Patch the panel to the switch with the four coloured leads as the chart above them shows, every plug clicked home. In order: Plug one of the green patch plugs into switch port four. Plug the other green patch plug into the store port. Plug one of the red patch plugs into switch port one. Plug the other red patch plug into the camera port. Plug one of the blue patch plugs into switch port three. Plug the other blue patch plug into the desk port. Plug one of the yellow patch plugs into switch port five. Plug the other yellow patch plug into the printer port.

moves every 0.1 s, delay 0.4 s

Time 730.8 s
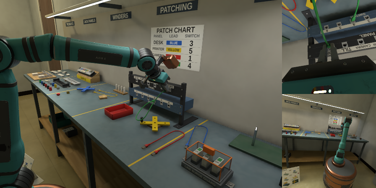C518 R535569472550574545433500575012

R493498493505494494500
R492497493504494495500
hold
hold
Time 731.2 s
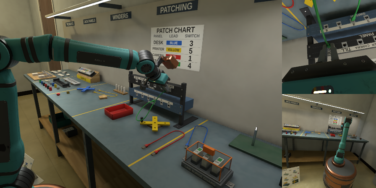C518 R535570471552569551430499572012

hold
hold
hold
hold
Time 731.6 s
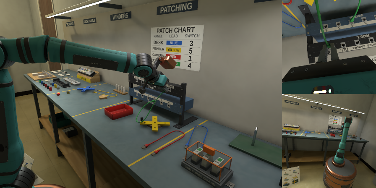C518 R533569470552565556427500568012

R499500499505498496500
R500501500509496493500
R502501501509496493500
R505499502
R505499504
R505499504
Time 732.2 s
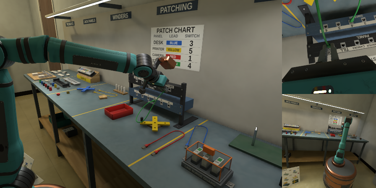C518 R533570470552563558426500567012

R503499502
R502500500500500499500
R502501498
R502502498
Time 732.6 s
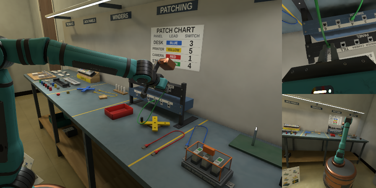C518 R534570471553556563424499565012

R502502498
R502502498499501501500
R501500500497504503500
R501498501494509506500
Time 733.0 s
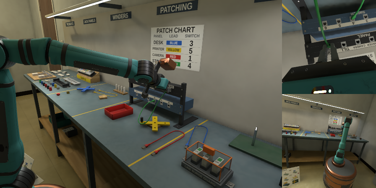C518 R535570471554556563424500565012

R499494504492512508500
R499493505491513508500
hold
R499494502497505502500
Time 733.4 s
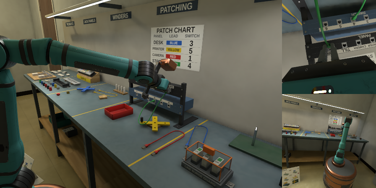C518 R536571471553558562425500566012

hold
hold
hold
hold
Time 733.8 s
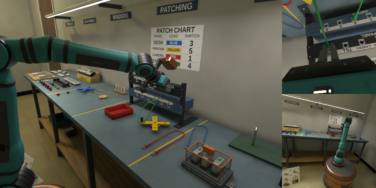C518 R536570472555568549433500575012

hold
hold
hold
R501496501
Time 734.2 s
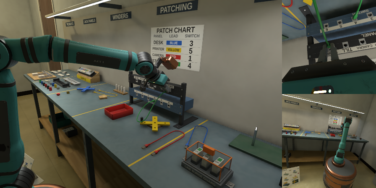C518 R536570472555568548434500575012

R503497503
hold
R501497501501500499510
R499497500501500499507
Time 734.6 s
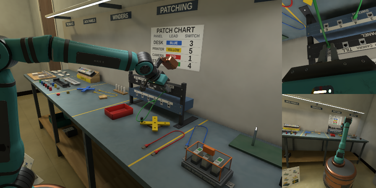C518 R536570472555568548434500575012

R499497499
hold
R498498498
R495501495501500499500
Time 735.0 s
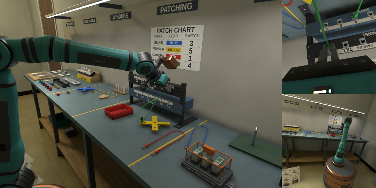C518 R536570473555568548434500575020

R491504492502500498500
R488505489503500498500
R488505489503500497500
R491504492
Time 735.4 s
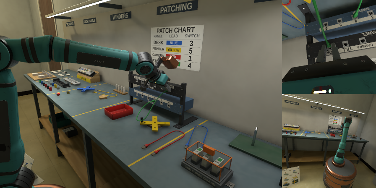C518 R536570473556567549434500575019

hold
hold
R499499499500500500481
hold
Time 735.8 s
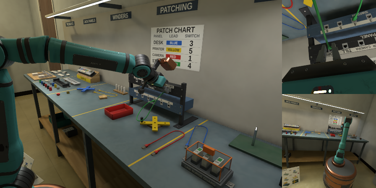C518 R533572470557565550434500575019

hold
hold
hold
R502498502
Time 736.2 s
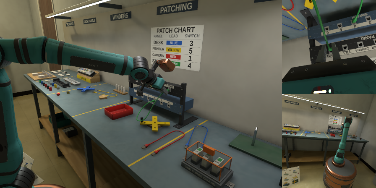C518 R533572470558564551434500575008

R505498505
R507499507
R508500507
R508500507
R508501507
R507501506
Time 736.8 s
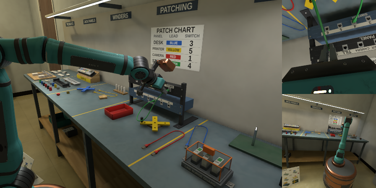C518 R533572470558564550434500575006

R508501507
hold
hold
hold
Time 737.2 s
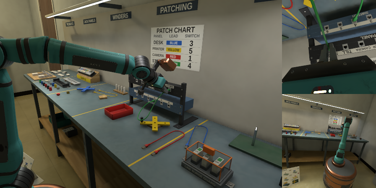C518 R534572471557565550434500575006

R504502504
R501502501
R499501499
R498501498
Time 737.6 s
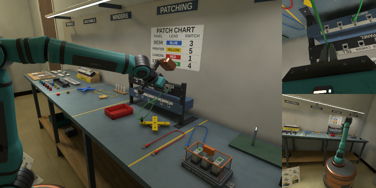C518 R534571471557565550434500575006

R498501498
hold
hold
hold
hold
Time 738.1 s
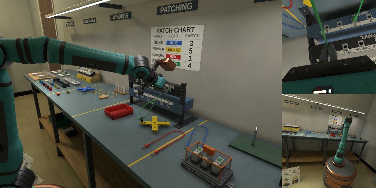C518 R534572471558564551434500575006

R498500498499500500522
hold
hold
hold
R495494496
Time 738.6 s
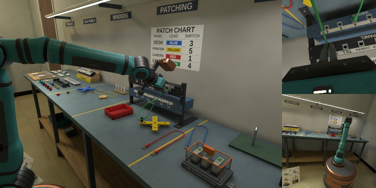C518 R534572471558564551434500575015

R488487490
R478477481
R467469472
R464469466501503501500
R467475465501510501500
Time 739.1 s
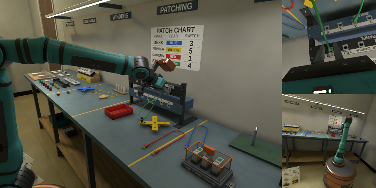C518 R533572470558564550434500575028

R477486469500516502500
R487497476500522502500
R495504481500524503500
R498507483500525502500
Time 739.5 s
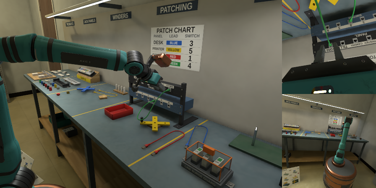C518 R524563462559564550435500576028

R499508484500525502500
R499508484500526502500
R499507484500526502500
R499507484500526502500
